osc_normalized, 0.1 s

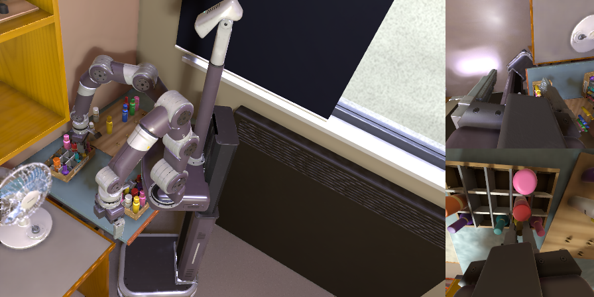R 427 -252 88, 0 -1 -100, -25 -97 1, 15. L 252 332 355, 1 0 -100, 59 -81 0, 94. Base. Camera 191 1021 1426, -24 -69 -69, -97 12 21

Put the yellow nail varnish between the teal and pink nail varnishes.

[0.000, 0.000, 0.000, 0.000, 0.000, 0.000, 0.30, 0.000, 0.000, 0.000, 0.000, 0.000, 0.000, -1.00, 0.000, 0.000, 0.000]
